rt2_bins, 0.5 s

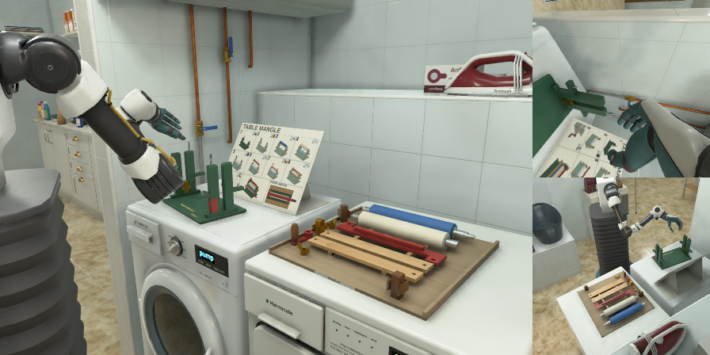R 487 -495 1109, 15 -80 -58, 99 15 3, 46, tips 15 16 124, 21 77 125, 4 78 125, -13 77 121, -28 80 109. Base. Camera -849 -252 1306, 89 -38 -26, -40 -92 -2

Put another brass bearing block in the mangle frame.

0 127 128 128 128 128 128 133 128 128 128 128 128 128 128 128 128 128 128 128 128 128 128 38 107 93
